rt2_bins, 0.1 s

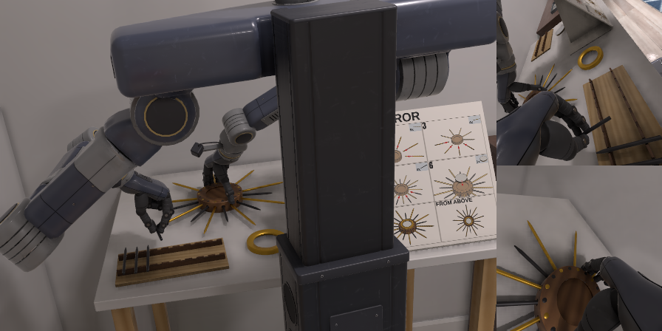R 543 83 831, 0 1 -100, 95 31 0, 96, tips 15 -17 120, 21 112 122, 4 111 124, -12 105 121, -28 101 104. L 353 258 867, -1 4 -100, -16 99 4, 1, tips 15 -38 124, 24 -54 126, 7 -55 125, -10 -42 57, -22 -41 52. Base. Camera -773 248 1479, 90 -17 -40, -22 -97 -9

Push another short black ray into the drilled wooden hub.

0 129 128 127 128 128 141 0 128 128 128 128 128 128 128 129 127 128 126 129 128 128 128 138 128 127 129 128 143 255 128 128 128 128 128 128 128 128 128 128 128 128 128 128 128 128 128 128
